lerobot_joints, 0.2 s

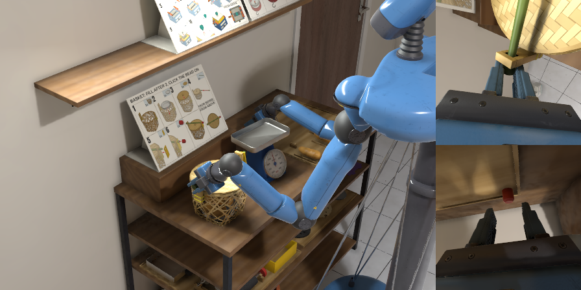R joints -3 29 76 -3 -60 4, 759 -186 872, 70 -1 -71, 1 100 0, 46. L joints 41 14 123 28 -99 63, 513 462 994, 70 1 -71, -71 -1 -70, 20. Torso joints 624. Base. Camera -560 1600 2140, 55 -65 -53, -76 -65 0
{"right_j1.pos": -3.4, "right_j2.pos": 28.7, "right_j3.pos": 75.8, "right_j4.pos": -3.1, "right_j5.pos": -59.9, "right_j6.pos": 4.2, "right_grip.pos": 49, "left_j1.pos": 41.5, "left_j2.pos": 14.2, "left_j3.pos": 122.8, "left_j4.pos": 27.6, "left_j5.pos": -99.1, "left_j6.pos": 63.2, "left_grip.pos": 22, "t1.pos": 624.3, "forward.pos": 0.0, "left.pos": 0.0, "turn_left.pos": 0.0}

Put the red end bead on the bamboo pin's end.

{"right_j1.pos": -3.4, "right_j2.pos": 31.1, "right_j3.pos": 68.8, "right_j4.pos": -3.2, "right_j5.pos": -55.0, "right_j6.pos": 3.8, "right_grip.pos": 49, "left_j1.pos": 41.4, "left_j2.pos": 14.3, "left_j3.pos": 122.7, "left_j4.pos": 27.6, "left_j5.pos": -99.1, "left_j6.pos": 63.2, "left_grip.pos": 11, "t1.pos": 624.3, "forward.pos": 0.0, "left.pos": -0.1, "turn_left.pos": 0.0}
